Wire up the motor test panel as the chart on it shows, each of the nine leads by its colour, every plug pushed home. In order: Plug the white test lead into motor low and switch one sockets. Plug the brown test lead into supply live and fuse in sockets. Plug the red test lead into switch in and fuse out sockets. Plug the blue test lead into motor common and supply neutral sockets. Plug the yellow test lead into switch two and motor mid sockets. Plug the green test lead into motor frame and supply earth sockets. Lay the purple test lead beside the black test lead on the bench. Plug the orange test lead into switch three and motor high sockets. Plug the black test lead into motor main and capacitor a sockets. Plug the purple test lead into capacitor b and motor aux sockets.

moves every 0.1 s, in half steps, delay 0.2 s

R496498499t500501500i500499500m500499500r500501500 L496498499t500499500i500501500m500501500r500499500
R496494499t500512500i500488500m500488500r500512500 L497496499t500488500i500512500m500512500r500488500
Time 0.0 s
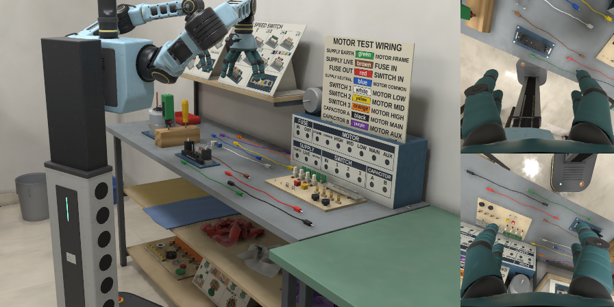C515 R511557704500600500419500559111t519434631i519566631m481566631r481434631e483516634 L467559778500600500581500441112t519566631i519434631m481434631r481566631e396517803

R496490499 L497490499
R497488499t500511499i500489499m500489499r500511499 L497488499t500489500i500511500m500511500r500489500
Rt500511499i500490499m500490499r500510499 Lt500489500i500511500m500511500r500489500
Rt500512500i500489500m500489500r500511500 Lt500489500i500511500m500511500r500489500
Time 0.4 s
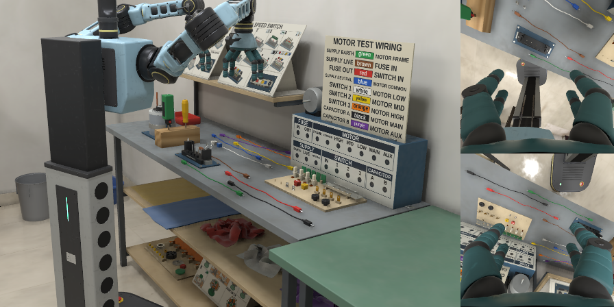C515 R511556704500600500419500559094t519445631i519556632m481556632r481444632e483516634 L467558778500600500581500441095t519555631i519444631m481444631r481556631e396517803

Rt500513500i500488500m500488500r500512500 Lt500489500i500511500m500511500r500489500
Rt500513500i500488500m500488500r500512500 Lt500489500i500511500m500511500r500489500
Rt500512500i500488500m500488500r500512500 Lt500489500i500511500m500511500r500489500
Rt500512500i500488500m500488500r500512500 Lt500489500i500511500m500511500r500489500
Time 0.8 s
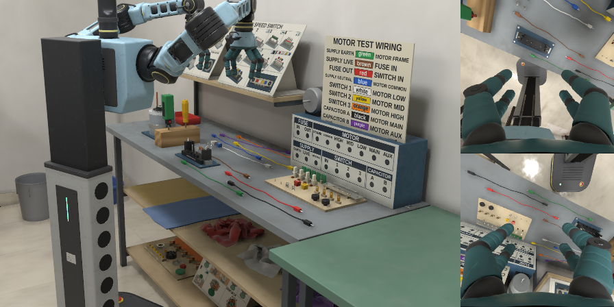C515 R511555704500600500419500559067t519460631i519543631m481543631r481457631e483516634 L467558778500600500581500441070t519542631i519456631m481456631r481544631e396517802

Rt500512500i500488500m500488500r500512500 Lt500488500i500511500m500511500r500488500
R494498500t500512500i500488500m500488500r500512500 L494498500t500488500i500512500m500512500r500488500
Rt500505500i500488500m500488500r500512500 Lt500488500i500512500m500512500r500488500
Rt500505500i500495500m500495500r500505500 L493498498t500494499i500512499m500512499r500489499
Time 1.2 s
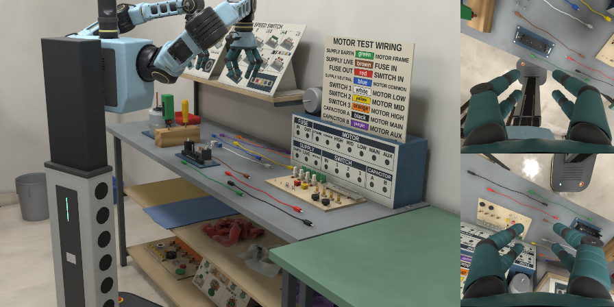C515 R511555704500600500419500559038t519475631i519530631m481530631r481470631e483516634 L467558778500600500581500441043t519528632i519469632m481469632r481531632e396517802

R496498499i500494500m500494500r500506500 Lt500496499i500506499m500506499r500494499
Rt500504499i500494498m500494498r500506498 Lt500496499i500505499m500505499r500495499
Rt500512496i500481493m500481493r500519493 Lt500490497i500513495m500513495r500486495
Rt500505499i500493498m500493498r500507498 Lt500496499i500508498m500508498r500493498
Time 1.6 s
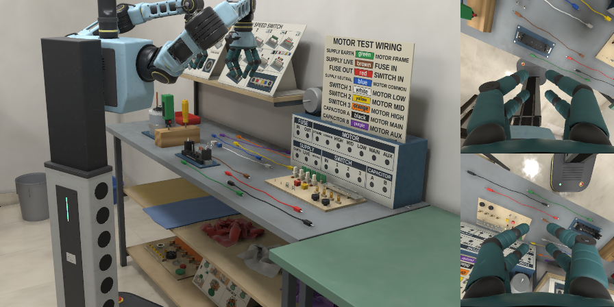C515 R511555704500600500419500559023t519481631i519521631m481521631r481479631e483516634 L467557778500600500581500441023t519519631i519480631m481480631r481520631e395517803

Rt500498501i500502501m500502501r500498501 Lt500502501i500499501m500499501r500501501
R496498499t500493502i500508503m500508503r500492503 L498502494497498499500t500506502
L500506483490496495500r500505502
L506512464478490491500e495506508
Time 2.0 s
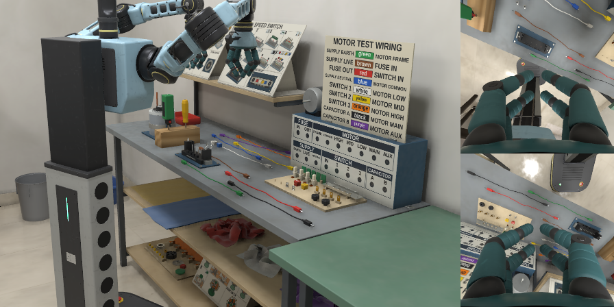C515 R511555704500600500419500559011t519485630i519513629m481513629r481487629e483516634 L467557778500600500581500441013t519515630i519486630m481486630r481514630e395517803

Ri500502501m500502501r500498501 L509514443464484488500e492510513
L514514421448474487500e490516519
L516508398434464488500e485524524
L516496379418454491500e483532530
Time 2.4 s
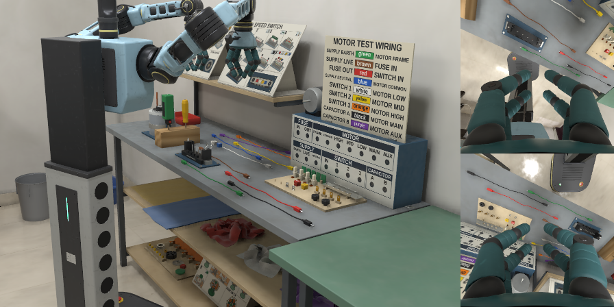C515 R511555704500600500419500559019t519482631i519518631m481518631r481482631e483516634 L468559771505599487584489447019t519518631i519483631m481483631r481518631e395518804

L516478369403442497500e478536533
L516454369388430507500e471540538
L520430380374420522500e466550542
L525410404360412538500e462556543
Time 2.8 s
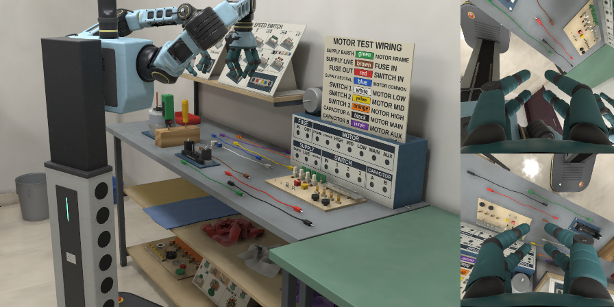C515 R511555704500600500419500559020t519482631i519518631m481518631r481482631e483516634 L472559751518584448593469481020t519518631i519482631m481482631r481518631e392522808

L533398439350404556500e460560542
L543398484343400572500e457560539
L556410533339400584500e457558535
L565436581340398588500
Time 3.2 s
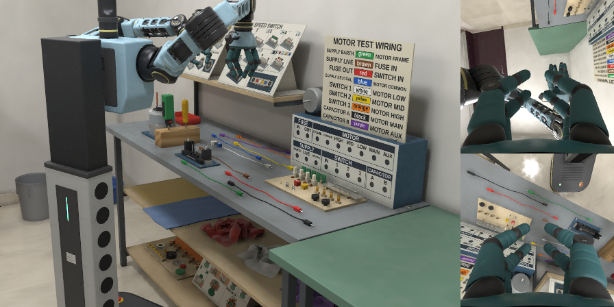C515 R511555704500600500419500559020t519482631i519518631m481518631r481482631e483516634 L477543734541535416590500544020t519518631i519482631m481482631r481518631e387529814

L569476622347396589500
L560526648361392591500e467552520
L536582657376392598500e468550518
L498638647392396607500e469550515
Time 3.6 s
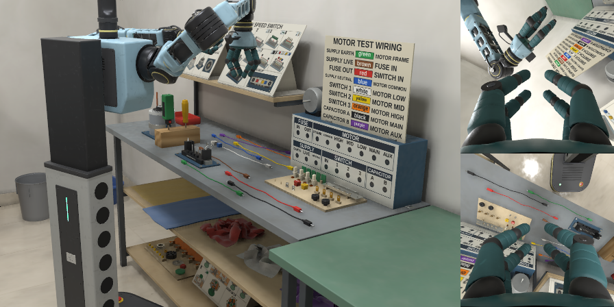C515 R511555704500600500419500559020t519482631i519518631m481518631r481482631e483516634 L489532748580497440538580546020t519518631i519482631m481482631r481518631e380536819

Re500500500 L451680624405404615500e472542512
L405702592422412620500e474536510
L364702560436422623500e476526509
L332684531451434622500e477524506
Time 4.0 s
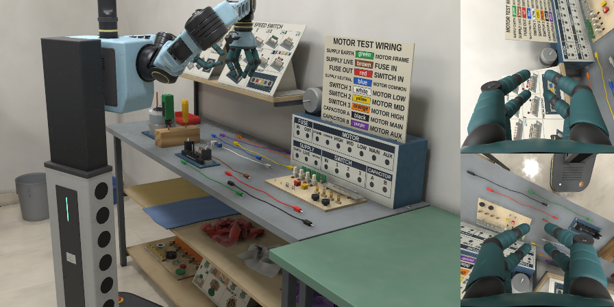C515 R511555704500600500419500559020t519482631i519518631m481518631r481482631e483516634 L490554772595529487470595490020t519518631i519482631m481482631r481518631e375544822

L312656510464446619500e482522504
R497498499 L306622498474458611500e487520500
L310590492484470602500e489518500
L326560490490478589500e490516502
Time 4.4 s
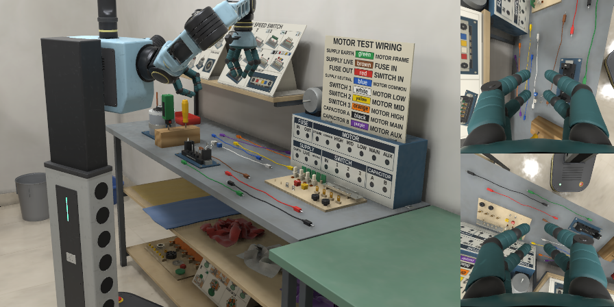C515 R511555704500600500419500559020t519482631i519518631m481518631r481482631e483516634 L463585778560580501431551449020t519518631i519482631m481482631r481518631e370549823

L350540490496486576500e492512503
L380522492498490560500e496510501
L413510495499496545500
L445504496500498530500
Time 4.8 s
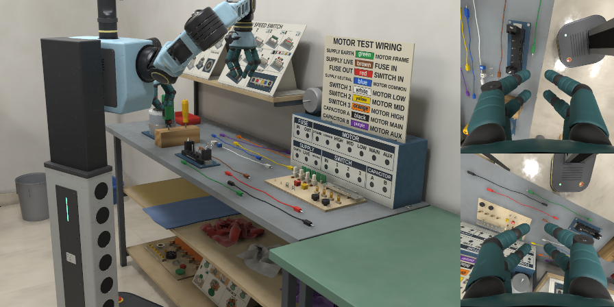C515 R511555704500600500419500559020t519482631i519518631m481518631r481482631e483516634 L435596777516599500423513437020t519518631i519482631m481482631r481518631e366553823

L470502498
L487500498
hold
hold
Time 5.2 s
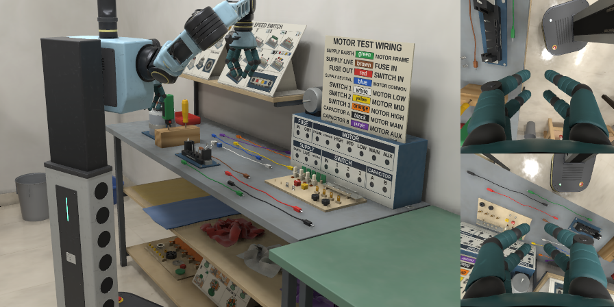C515 R511555704500600500419500559020t519482631i519518631m481518631r481482631e483516634 L426597776501600500423500436020t519518631i519482631m481482631r481518631e366553823

hold
R492502507503498503500
R485510524512496509500
R475520549523494517500e519514506
R464528577535492528500e528520507
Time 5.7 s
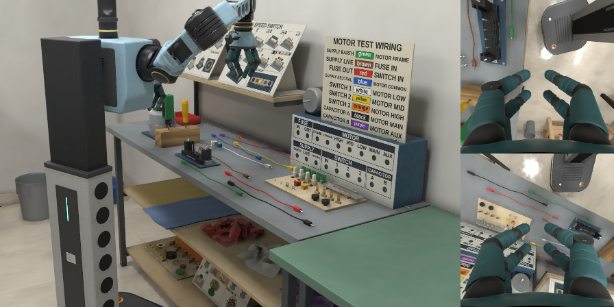C515 R511555704499600500419499559020t519482631i519518631m481518631r481482631e483516634 L426597776500600500423500436020t519518631i519482631m481482631r481518631e367553823

R448530604548490540500e536526512
R432526629560492553500e546534515
R418512649570498564500e554546519
R410494662578508576500e558556524
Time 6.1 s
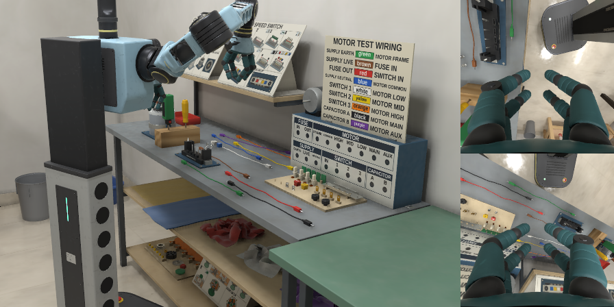C515 R506559715486598516418479553020t519482631i519518631m481518631r481482631e487519635 L426597776500600500423500436020t519518631i519482631m481482631r481518631e367553823

R415472671581520588500e561566529
R428454673578534599500e562572535
R456446671569550609500
R488456666552566615500
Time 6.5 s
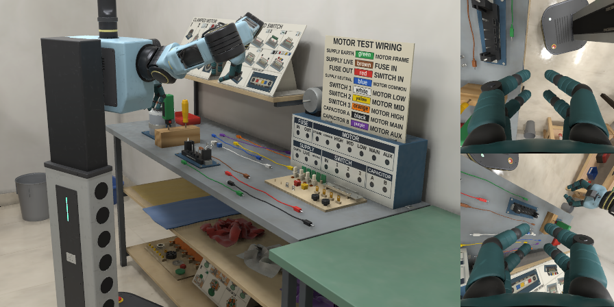C515 R491560741452571551437432536020t519482631i519518631m481518631r481482631e497527639 L426597776500600500423500436020t519518631i519482631m481482631r481518631e367553823

R520488656529578621500
R542542644502586623500
R542608627472588623500
R520672603441584615500e532604578
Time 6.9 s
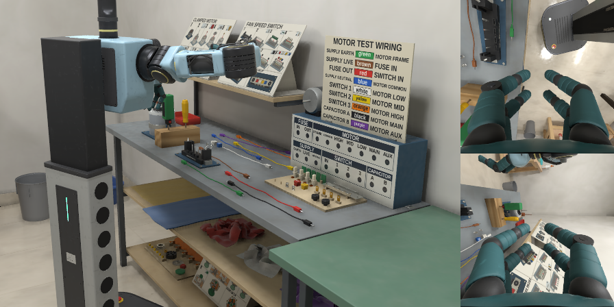C515 R487551770447515583500402518020t519482631i519518631m481518631r481482631e507541648 L426597776500600500423500436020t519518631i519482631m481482631r481518631e367553823

R509674573427574580500e526580578
R505644543419558534500e523550575
R500608511413536495500e521518571
R482588479406512476500e521500571
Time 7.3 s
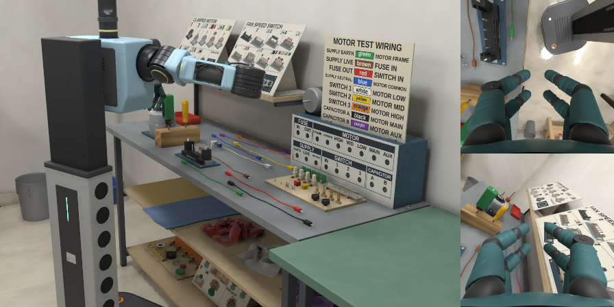C515 R494572789483512598567429520020t519482631i519518631m481518631r481482631e513557660 L426597776500600500423500436020t519518631i519482631m481482631r481518631e367553823

R460576448402490470500e520486574
R444566422401472468500e519476570
R439550403402458470500e516470569
R442534391407450472500e513468565
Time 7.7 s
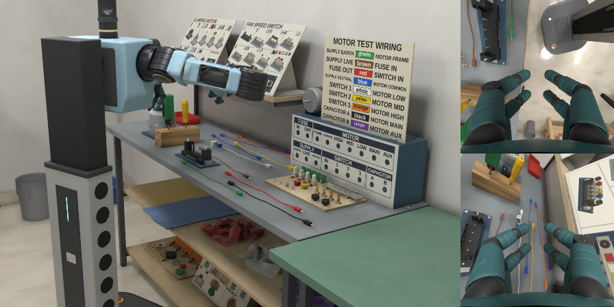C515 R493589788499558582568440543020t519482631i519518631m481518631r481482631e516559670 L426597776500600500423500436020t519518631i519482631m481482631r481518631e367553823

R450516384412446474500e512470555
R459502387422446479500e506470553
R472492398432448482500e506468545
R481486413444456486500
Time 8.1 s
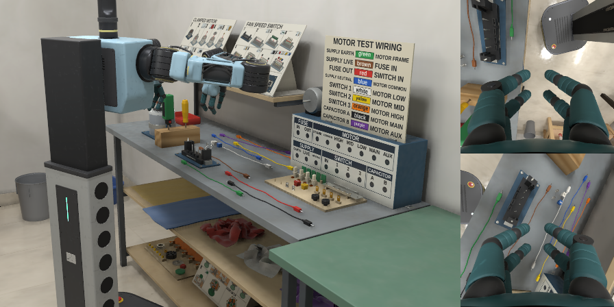C515 R484597771496591541543464583020t519482631i519518631m481518631r481482631e519554680 L426597776500600500423500436020t519518631i519482631m481482631r481518631e367553823

R488484432456464490500
R491486452468476494500
R494492472
hold
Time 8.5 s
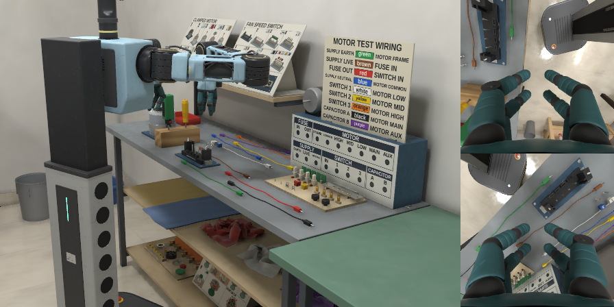C515 R480596755499600508516492598020t519482631i519518631m481518631r481482631e519550685 L426597776500600500423500436020t519518631i519482631m481482631r481518631e367553823

R499498496
hold
R497498499499500498500
hold
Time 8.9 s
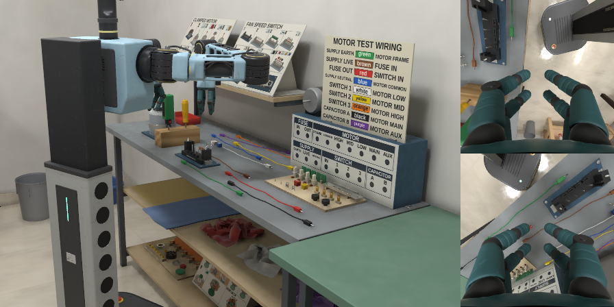C515 R480595751499600500511500599020t519482631i519518631m481518631r481482631e519549686 L426597776500600500423500436020t519518631i519482631m481482631r481518631e367553823

B500500499
B502499492
B505498479
B509497463
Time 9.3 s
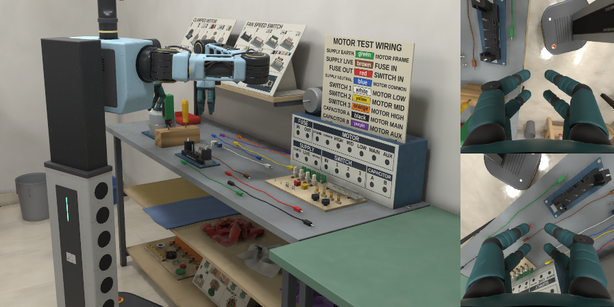C515 R480595751500600500511500599020t519482631i519518631m481518631r481482631e519549687 L426597776500600500423500437020t519518631i519482631m481482631r481518631e367553823

B512496450
B514495439
B516494431
B517493425
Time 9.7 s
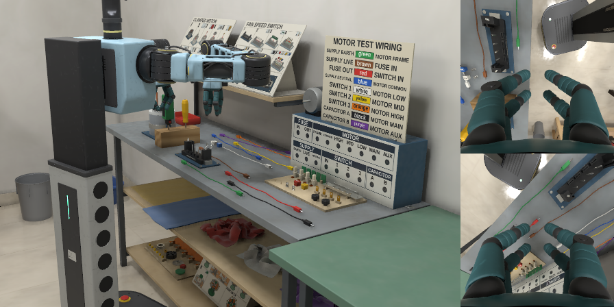C515 R488595743500600500522500598020t519482631i519518631m481518631r481482631e520549677 L437597775500600500416500446020t519518631i519482631m481482631r481518631e381553827

B518492422
B518493423
B517493427
B515494434
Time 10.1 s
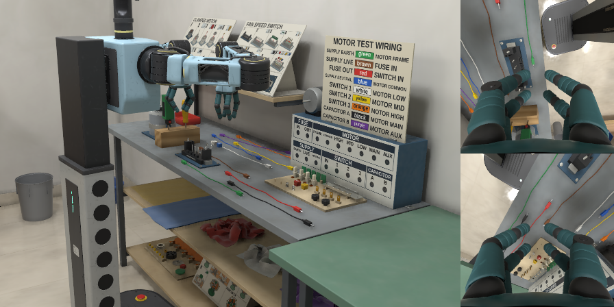C515 R500595726500600500542500591020t519482631i519518631m481518631r481482631e517549655 L457597767500600500406500465020t519518631i519482631m481482631r481518631e412553831

B513495444
B510496456
R496498501 B507497469
B503499484
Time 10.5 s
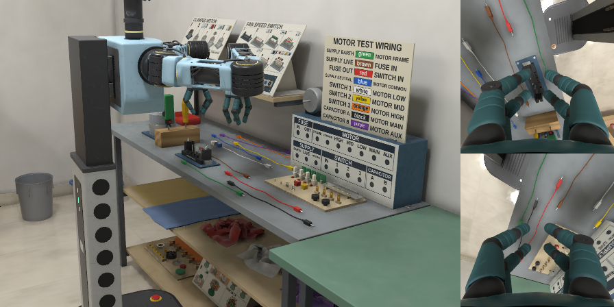C515 R507595709500600500558500581020t519482631i519518631m481518631r481482631e510549635 L473597758500600500402500483020t519518631i519482631m481482631r481518631e442553828

hold
hold
hold
hold
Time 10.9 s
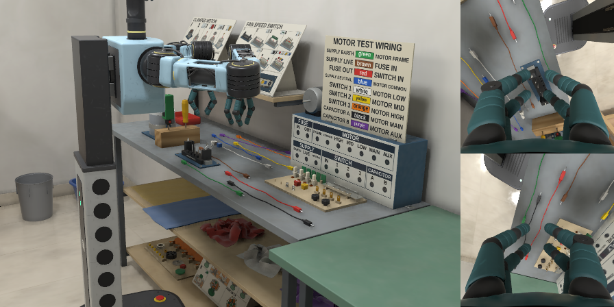C515 R508595705500600500561500579020t519482631i519518631m481518631r481482631e508549629 L475597755500600500401500487020t519518631i519482631m481482631r481518631e450553826

hold
hold
hold
hold
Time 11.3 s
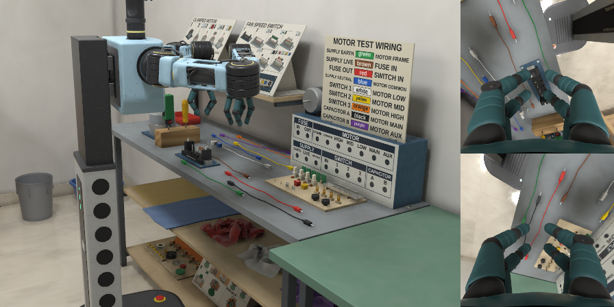C515 R508595705500600500561500579020t519482631i519518631m481518631r481482631e508549630 L475597755500600500401500487020t519518631i519482631m481482631r481518631e450553826

R507510525501504497500 L512522510
R516526551502510495500 L529544521
R530544589504516494500 L551572535
R540556617507520491500 L561586544
R547566636509522490500 L555578540
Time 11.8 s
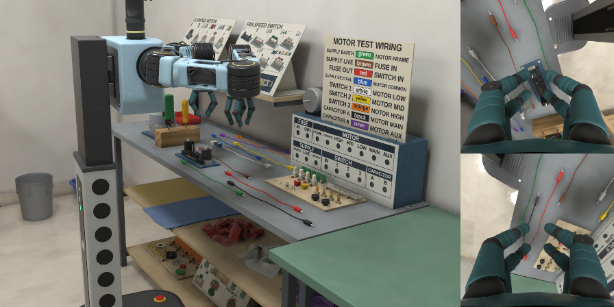C515 R509597708501600500563499578020t519482631i519518631m481518631r481482631e509550633 L477600756500600500401500486020t519518631i519482631m481482631r481518631e449555827

R550570644510524488500 L539560533
R548572644510526488500 L521534518
R550572644512526485500e509530626
R549572642512526487500
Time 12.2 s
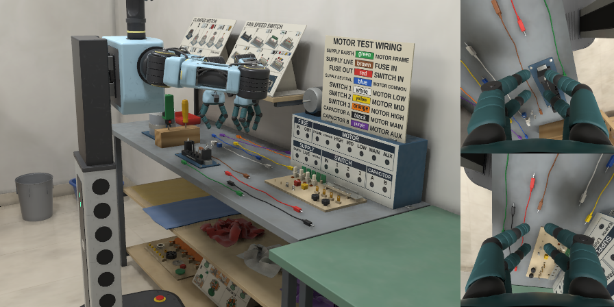C515 R517607729505600503572495570020t519482631i519518631m481518631r481482631e516555651 L486612763499600500401499486020t519518631i519482631m481482631r481518631e447560828

R548568638512524487500
R542558621513520489500
R533546597511516490500
R521528558
